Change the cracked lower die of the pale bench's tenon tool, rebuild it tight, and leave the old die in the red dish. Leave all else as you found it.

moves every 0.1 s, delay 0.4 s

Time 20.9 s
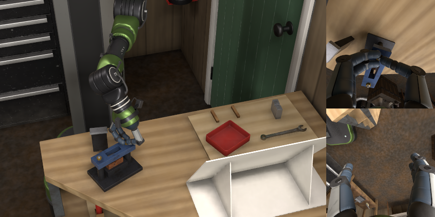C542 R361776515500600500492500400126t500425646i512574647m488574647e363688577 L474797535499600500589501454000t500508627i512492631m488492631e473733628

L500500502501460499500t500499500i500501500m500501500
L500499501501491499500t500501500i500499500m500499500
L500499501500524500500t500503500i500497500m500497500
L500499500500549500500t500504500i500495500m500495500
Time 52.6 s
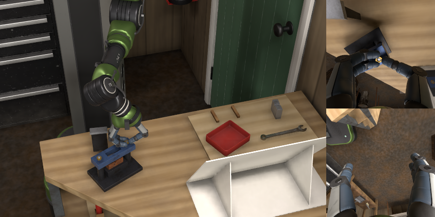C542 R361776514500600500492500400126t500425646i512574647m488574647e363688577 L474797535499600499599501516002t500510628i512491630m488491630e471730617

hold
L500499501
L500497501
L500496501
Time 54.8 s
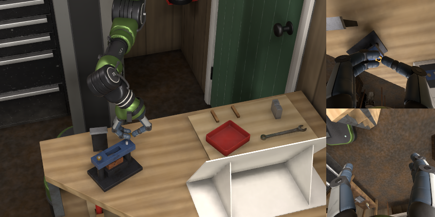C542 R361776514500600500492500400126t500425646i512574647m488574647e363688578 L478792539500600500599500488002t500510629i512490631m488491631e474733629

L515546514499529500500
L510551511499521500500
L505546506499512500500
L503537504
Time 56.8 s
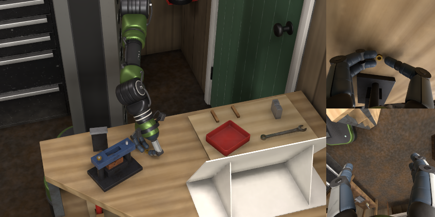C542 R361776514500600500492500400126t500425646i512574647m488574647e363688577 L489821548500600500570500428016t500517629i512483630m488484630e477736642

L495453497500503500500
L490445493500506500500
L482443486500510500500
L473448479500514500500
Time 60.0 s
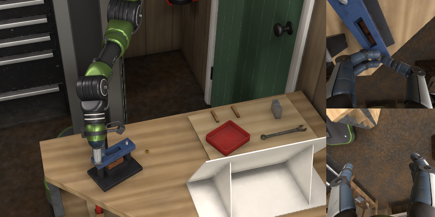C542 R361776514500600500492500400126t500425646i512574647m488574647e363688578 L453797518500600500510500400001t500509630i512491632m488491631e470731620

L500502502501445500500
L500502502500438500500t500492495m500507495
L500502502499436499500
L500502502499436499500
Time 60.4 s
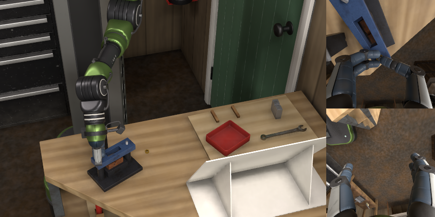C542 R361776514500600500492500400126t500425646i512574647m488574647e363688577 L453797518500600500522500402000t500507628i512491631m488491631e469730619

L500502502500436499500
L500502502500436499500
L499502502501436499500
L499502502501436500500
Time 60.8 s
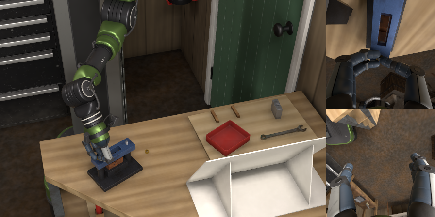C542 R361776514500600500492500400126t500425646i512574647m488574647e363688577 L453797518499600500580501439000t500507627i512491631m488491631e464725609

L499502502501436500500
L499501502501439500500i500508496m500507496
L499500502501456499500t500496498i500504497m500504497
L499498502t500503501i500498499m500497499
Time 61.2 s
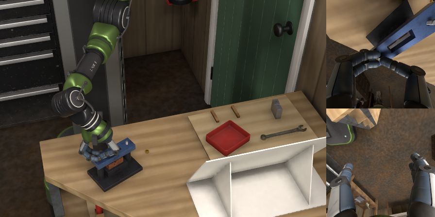C542 R361776515500600500492500400126t500425646i512574647m488574647e363688577 L453797519499600500600501509000t500507627i512491630m488492630e460716595

Lt500509502i500493500m500493500
Lt500510503i500492501m500492501
Lt500509503i500495501
L501498503
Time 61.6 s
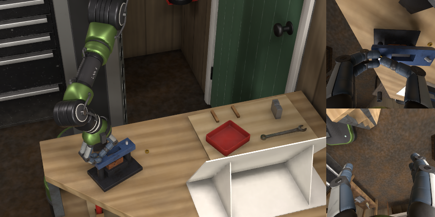C542 R361776515500600500492500400126t500425646i512574647m488574647e363688577 L453797519500600500575500566000t500508627i512491630m488492630e460707585

Lt500501500
Lt500499500
L501499502500511500500
L501499501500530500500
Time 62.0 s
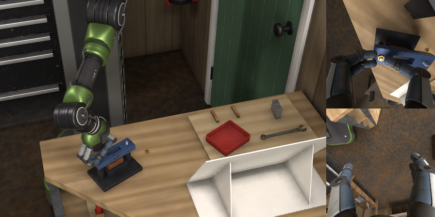C542 R361776514500600500492500400126t500425646i512574647m488574647e363688578 L453797519500600500573500568016t500518630i512485630m488485630e460707584

L501499501500548500500
L501499502499557500500
L501498502499561500500
L501498502499562500500
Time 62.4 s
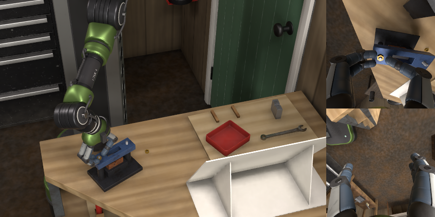C542 R361776514500600500492500400126t500425646i512574647m488574647e363688578 L453797519500600500577500564016t500518630i512484630m488484631e460708586

L501499501499562499500
L501500501499562499500
L500500501499561499500
L500499501499561500500
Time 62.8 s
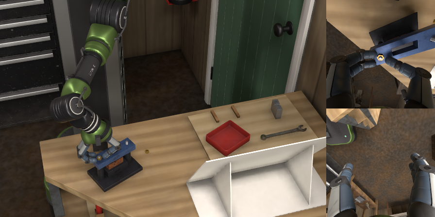C542 R361776514500600500492500400126t500425646i512574647m488574647e363688578 L453797519499600500600501503016t500518630i512484630m488484631e461720600

L500499501499561500500t500495500i500505500m500505500
L500499501499562500500
L501499500498551500500t500495500i500505500m500505500
L503499501498532501500t500495500i500505500m500505500
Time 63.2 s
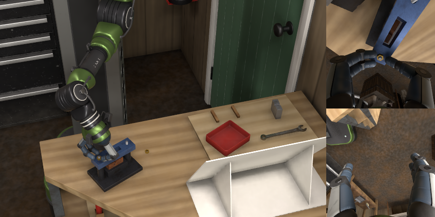C542 R361776514500600500492500400126t500425646i512574647m488574647e363688578 L453797519500600501577501436016t500518630i512484630m488484631e465727613

L503500501499514501500t500495500i500505500m500505500
L502502502t500495500i500505500m500505500
L501503502t500499499i500500499m500501499
Lt500497497i500501499m500503498
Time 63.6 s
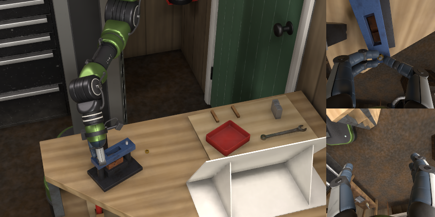C542 R361776514500600500492500400126t500425646i512574647m488574647e363688578 L453797518500600500521500402006t500512630i512489631m488489631e470730620

L501503502500488500500
L502502502501468500500i500501499
L502502502501449500500
L502502502501436500500
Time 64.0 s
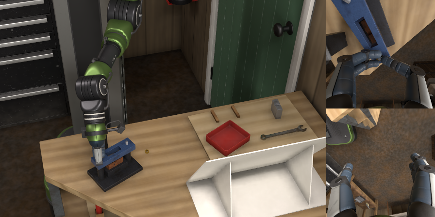C542 R361776514500600500492500400126t500425646i512574647m488574647e363688577 L453797518500600500514500401001t500510630i512493630m488491631e470731620

L502502503500430499500
L502502503500428499500t500497499i500502499m500504498
L502502503500427499500
L502502503500427499500t500496498m500505497
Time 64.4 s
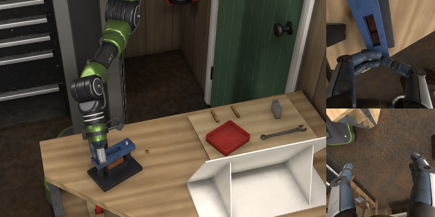C542 R361776514500600500492500400126t500425646i512574647m488574647e363688577 L453797519499600501549501413000t500508628i512494629m488490631e467729615

L502502503501427499500
L501502503502427498500t500495499i500503499m500506497
L502501503502436498500t500497499i500502499m500504498
L502499502502457498500t500499500i500501500m500501500
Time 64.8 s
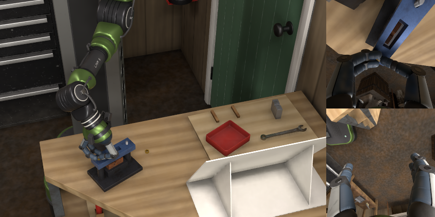C542 R361776514500600500492500400126t500425646i512574647m488574647e363688577 L453797519498600499597502477000t500508627i512494629m488490631e462721602

L502499502501486499500t500501500i500499500m500499500
L502499501500518499500t500503500i500497500m500497500
L502499501500543500500t500504500i500495500m500496500
L502498501500556500500t500507501i500492501m500494500
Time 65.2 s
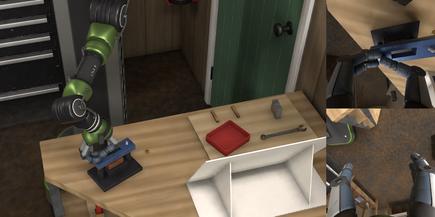C542 R361776515500600500492500400126t500425646i512574647m488574647e363688577 L453797519499600499585501552000t500507627i512494629m488490631e460710588

L502498501500561499500t500508503i500491502m500496500
L502498501499563499500i500492502
L501499501499563499500t500503502i500497501
L501499501499563499500
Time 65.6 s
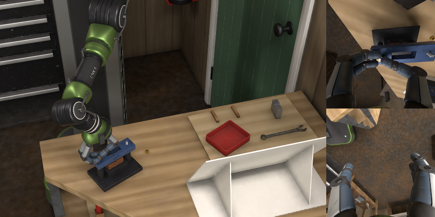C542 R361776514500600500492500400126t500425646i512574647m488574647e363688578 L453797519499600500594501533004t500510626i512491629m488487631e461716595

L500499501499563499500
L500499501499563500500
L500499501499563500500t500495500i500505500m500505500
L500499501499563501500
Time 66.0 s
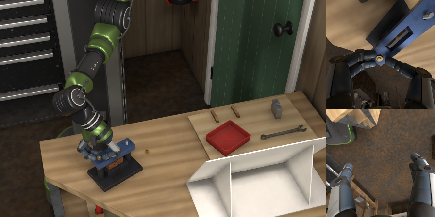C542 R361776514500600500492500400126t500425646i512574647m488574647e363688578 L454797519499600501592501461016t500517629i512483630m488484631e464725608

L501499500498555501500t500495500i500505500m500505500
L501499499498536501500t500501500i500505500m500505500
Lt500501500i500505500m500505500
L500501501i500505500m500501500
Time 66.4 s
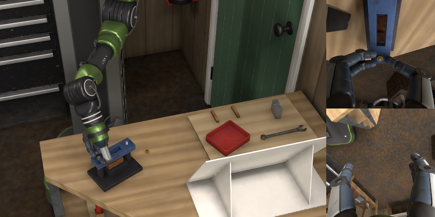C542 R361776514500600500492500400126t500425646i512574647m488574647e363688578 L453797519500600502542501409012t500515629i512486631m488486631e469730618

L501502501i500505500m500500499
L501502501500500500500t500496498i500501499m500504498
L501501501500493500500t500492496i500503497m500507497
L501501501500474500500t500490494i500505496m500509496
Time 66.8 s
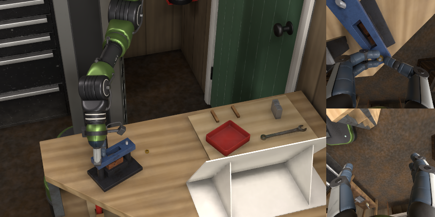C542 R361776514500600500492500400126t500425646i512574647m488574647e363688577 L453797519500600500502500400006t500514629i512492631m488490632e471731621

L502501501500455500500t500494497i500503498m500507497
L502501502500440500500t500497499
L502501502500433499500t500497499m500507496
L502501502500429499500t500496499m500508496
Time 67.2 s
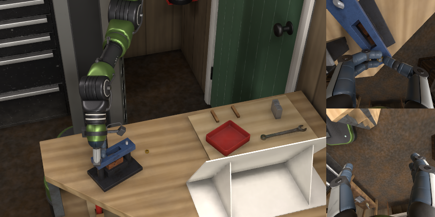C542 R361776514500600500492500400126t500425646i512574647m488574647e363688577 L453797519500600500506500400001t500511628i512495629m488491631e470731620

L502501502500428499500
L502501502500427499500t500495498i500502500m500509495
L502502502501427499500
L502502503501427499500t500494497i500503499m500510494
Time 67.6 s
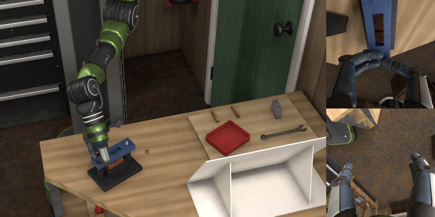C542 R361776514500600500492500400126t500425646i512574647m488574647e363688577 L453797519499600500567501426000t500509626i512497628m488491631e466727613

L502501503501432499500t500496498i500502500m500508496
L502500503501451498500t500499500i500501500m500503499
L503499502502473499500t500501500i500499500m500499500
L503498502t500502500i500497500m500498500
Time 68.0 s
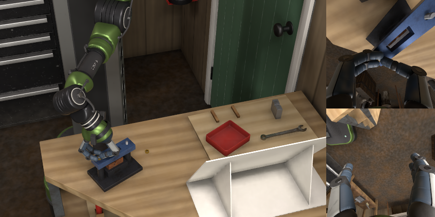C542 R361776515500600500492500400126t500425646i512574647m488574647e363688577 L453797519498600499600502500000t500508626i512497628m488491631e461718598

Lt500504500i500496500m500496500
Lt500505501i500495501m500495500
Lt500505502i500489502m500493499
Lt500504502i500487503m500495499
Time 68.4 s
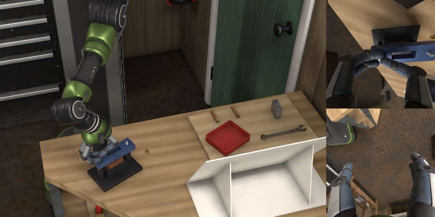C542 R361776514500600500492500400126t500425646i512574647m488574647e363688577 L453797519500600500586500550000t500508626i512497627m488490631e460711589

Lt500503502i500488503m500498499
L500499501500512500500i500495502
L500499501499534500500t500502501i500500501m500501500
L500499501499555500500i500502500
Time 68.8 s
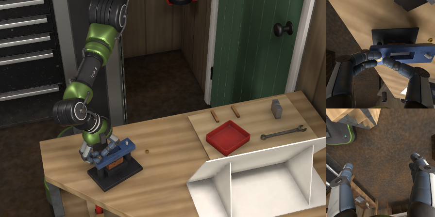C542 R361776514500600500492500400126t500425646i512574647m488574647e363688578 L454797520499600500586500552010t500514627i512489628m488484631e460711589

L501499502499566499500i500502500
L501498502499570499500
L501499501499571499500
L501499500499572499500
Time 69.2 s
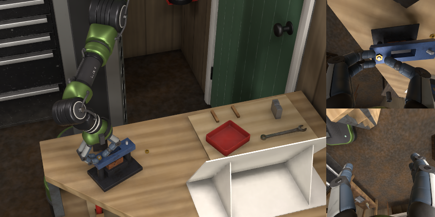C542 R361776514500600500492500400126t500425646i512574647m488574647e363688578 L454797519499600500595501532016t500516629i512482631m488483630e461716595

L500499500499572500500
L500499500499570500500t500496500i500505500m500505500
L500499500498567500500
L500499499497558501500t500495500i500505500m500505500
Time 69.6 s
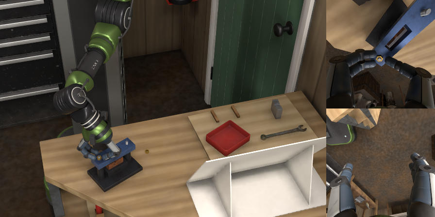C542 R361776514500600500492500400126t500425646i512574647m488574647e363688578 L453797519499600501588501453016t500517629i512484631m488484630e464726610

L499499498498538501500t500495500i500505500m500505500
L499499498498519501500t500501500i500505500m500505500
L499501498i500505500m500501500
L500502500t500501500i500503500m500501499
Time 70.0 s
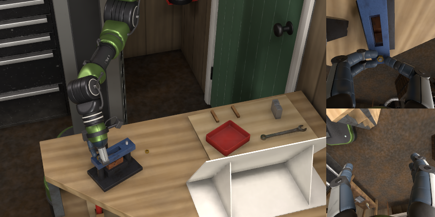C542 R361776514500600500492500400126t500425646i512574647m488574647e363688578 L453797519501600502526502404009t500514629i512487631m488488630e470730620

Lt500495498i500502498m500503498
L501502500500494500500t500491496i500505497m500506497
L501501500501476500500t500489494i500507496m500508496
L501501500501456500500t500492495
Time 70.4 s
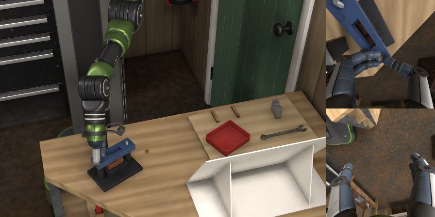C542 R361776514500600500492500400126t500425646i512574647m488574647e363688577 L453797518500600500502500400005t500514629i512492631m488490631e471731620

L501501500500441500500t500495498i500507496m500509495
L501501501500433500500t500495498m500510494
L501501501499429499500
L501501501500427499500i500508495
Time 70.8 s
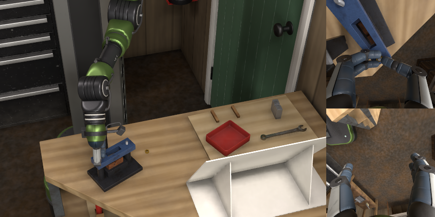C542 R361776515500600500492500400126t500425646i512574647m488574647e363688577 L453797518500600500516500401000t500508626i512493630m488490631e469730619

L501502501500427499500
L501502501500427499500
L501502501500427499500
L501501501501430498500t500496499i500506496m500508495
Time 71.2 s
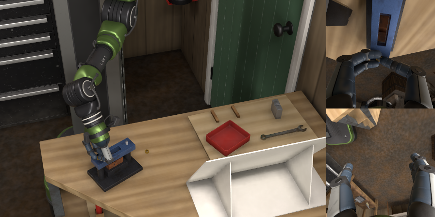C542 R361776515500600500492500400126t500425646i512574647m488574647e363688577 L453797519499600501579501439000t500508626i512493630m488490631e464725609

L501500501501449498500t500498500i500502499m500503499
L501498500501473499500t500501500i500499500m500499500
L501498499500509499500t500502500i500498500m500498500
L501498499500539500500t500503500i500496500m500496500
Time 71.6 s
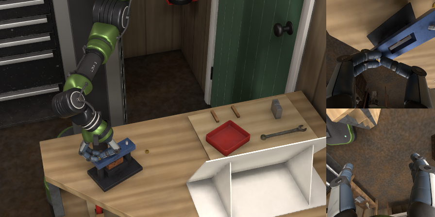C542 R361776515500600500492500400126t500425646i512574647m488574647e363688577 L453797519498600499598502519000t500508626i512493630m488491631e460715594

L502499499500560500500t500504500i500495500m500495500
L502499500500568499500t500507502i500492500m500495500
L502499501499571499500t500508503
L501498501499572499500t500504503i500496500
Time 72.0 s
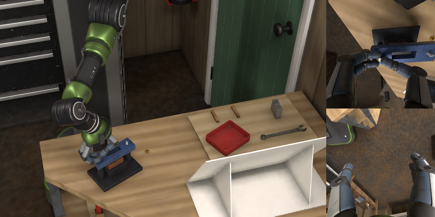C542 R361776514500600500492500400126t500425646i512574647m488574647e363688577 L453797519499600500592501540002t500510626i512492630m488490631e460714593

L501499501499572499500t500501502i500499500
L500499501498571500500t500498501i500503500m500503500
L500499500498569500500t500496500i500505500m500505500
L500498500498566500500t500495500m500505500
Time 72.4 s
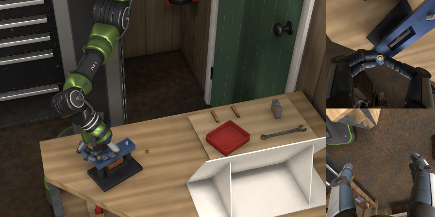C542 R361776514500600500492500400126t500425646i512574647m488574647e363688578 L453797518499600501593501464015t500517628i512484630m488484631e463724607

L501498499497551500500t500495500i500505500m500505500
L501498499498530501500t500495500i500505500m500505500
L500500500t500495500i500505500m500502500
L500502500t500500501i500505500m500500499
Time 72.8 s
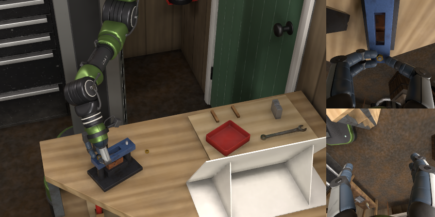C542 R361776514500600500492500400126t500425646i512574647m488574647e363688578 L453797518500600502537502407010t500515629i512487630m488487631e469730618

Lt500499500i500502500m500502499
Lt500496497i500502498m500505497
L501502501500487500500t500492494i500505497m500507496
L501502501500468500500t500490493i500507496m500509495
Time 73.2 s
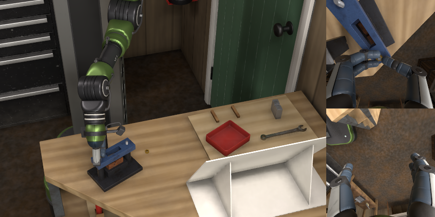C542 R361776514500600500492500400126t500425646i512574647m488574647e363688578 L453797518500600500502500400002t500510630i512491631m488490632e470731620

L501502501500449500500t500492496
L501502501500437500500t500494497m500510495
L501502501500431500500
L501502501500428499500
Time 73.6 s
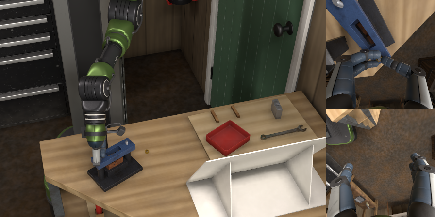C542 R361776515500600500492500400126t500425646i512574647m488574647e363688577 L453797518500600500509500400000t500507627i512492630m488490631e470730619

L501502501500427499500
L501502501500427498500
L500502501500428498500
L500503501501428498500
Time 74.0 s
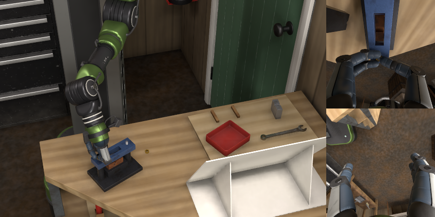C542 R361776515500600500492500400126t500425646i512574647m488574647e363688577 L453797518498600501571502430000t500507627i512492630m488490631e465726611

L500502501501436498500t500496499i500504498m500506497
L501500501501457499500t500499500i500501500m500501500
L501499500501478499500t500501500i500498500m500498500
Lt500502500i500497500m500497500
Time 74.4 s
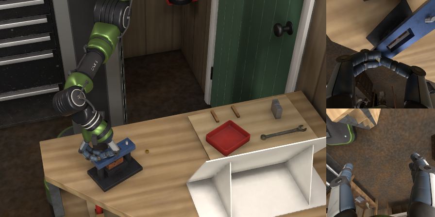C542 R361776515500600500492500400126t500425646i512574647m488574647e363688577 L453797519498600499600502506000t500508626i512492630m488490631e461717596

Lt500504500i500495500m500495500
Lt500506501i500492501m500495500
Lt500507503i500492501
Lt500506503i500495501
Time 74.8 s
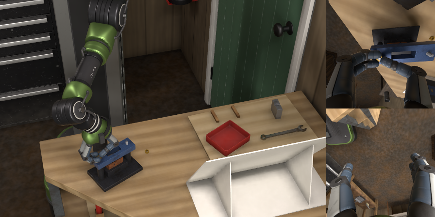C542 R361776514500600500492500400126t500425646i512574647m488574647e363688577 L453797519499600500586500551000t500509626i512492629m488490631e460710588

Lt500503502i500498501
hold
L501498503i500501500
L501498503
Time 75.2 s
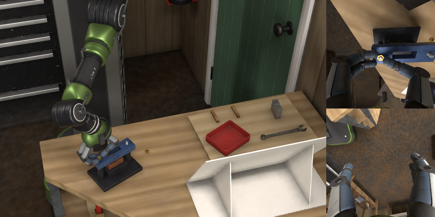C542 R361776514500600500492500400126t500425646i512574647m488574647e363688578 L453797518500600500586500552013t500515628i512484630m488485631e460710588

hold
hold
hold
L501499502499523500500
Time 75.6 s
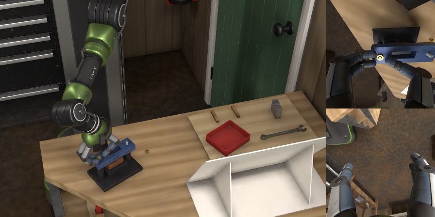C542 R361776514500600500492500400126t500425646i512574647m488574647e363688578 L453797519500600500586500552016t500517629i512484631m488484631e460710588

L501499501499547500500
L501499502500564500500
L501498501500569500500
L501498501499571499500
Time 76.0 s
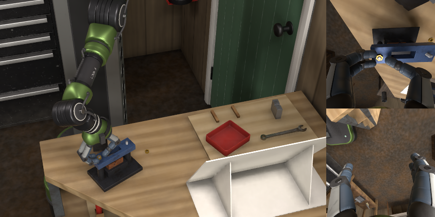C542 R361776514500600500492500400126t500425646i512574647m488574647e363688578 L454797519500600500588500547016t500517629i512484631m488484631e460711590

L500499500499572499500
L500499500498572500500
L500499500499571500500t500496500i500504500m500504500
L500499500498568500500t500495500i500505500m500505500
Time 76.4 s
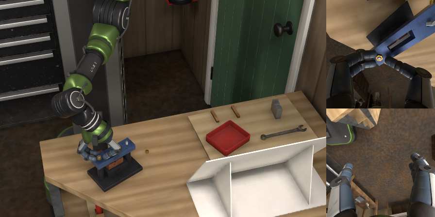C542 R361776514500600500492500400126t500425646i512574647m488574647e363688578 L453797519499600501596501472016t500517629i512484631m488484631e463722604

L500499499498564501500t500495500i500505500m500505500
L500499499498548501500t500495500i500505500m500505500
L500499499498528501500t500501500i500505500m500505500
L500500501t500501500i500505500m500501500
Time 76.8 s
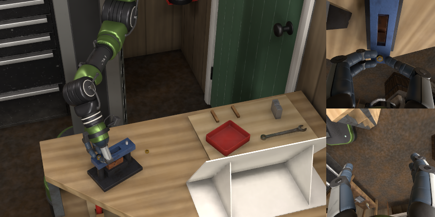C542 R361776514500600500492500400126t500425646i512574647m488574647e363688578 L453797519500600502544502410010t500514629i512487631m488487631e468729617

L500502501t500499500i500500499m500501499
Lt500494497i500502498m500504497
Lt500491495i500504497m500507496
L501501501500486500500t500490494i500506497m500508496
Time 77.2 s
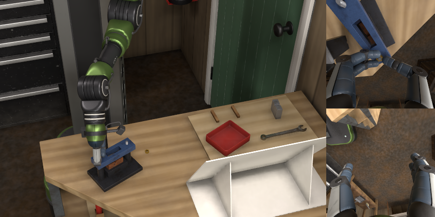C542 R361776514500600500492500400126t500425646i512574647m488574647e363688577 L453796518500600500502500400004t500513629i512493631m488490632e470731620

L501501501500466500500t500492496
L502502502500448500500t500494497m500509495
L502502502500436500500
L502502502500431500500
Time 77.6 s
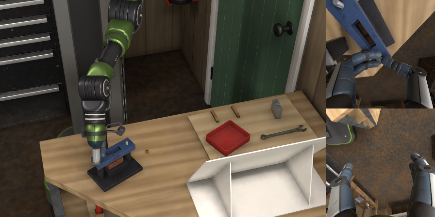C542 R361776514500600500492500400126t500425646i512574647m488574647e363688577 L453797518500600500505500400000t500508627i512493630m488490631e470731620

L502502502500428499500t500493497
L501502502500427499500
L501502502500427499500
L501502502500428499500
